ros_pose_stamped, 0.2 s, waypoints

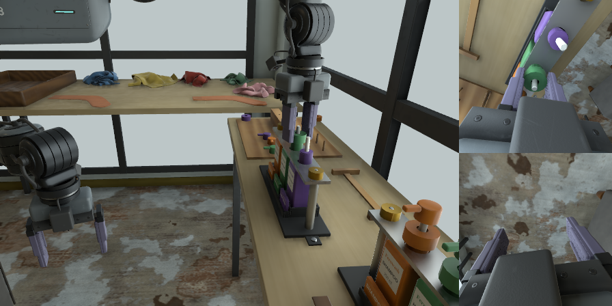R 391 24 750, 0 0 -100, 0 -100 0, 94. L 435 478 947, 0 0 -100, 2 -100 0, 35. Base. Camera 938 128 1163, -85 34 -40, 37 93 1
right_pose: {position: {x: 0.3911, y: 0.0237, z: 0.7504}, orientation: {x: -1.000, y: 0.000, z: 0.000, w: 0.000}}
right_gripper: {position: 0.0940}
left_pose: {position: {x: 0.4349, y: 0.4778, z: 0.9471}, orientation: {x: -1.000, y: -0.008, z: -0.001, w: 0.000}}
left_gripper: {position: 0.0351}
base: {forward: 0.0000, left: 0.0000, turn_left: 0.000}

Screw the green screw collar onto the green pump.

right_pose: {position: {x: 0.3910, y: 0.0238, z: 0.7507}, orientation: {x: -1.000, y: 0.000, z: 0.000, w: 0.000}}
left_pose: {position: {x: 0.4347, y: 0.4780, z: 0.9446}, orientation: {x: -0.997, y: -0.080, z: -0.002, w: 0.000}}
left_gripper: {position: 0.0291}
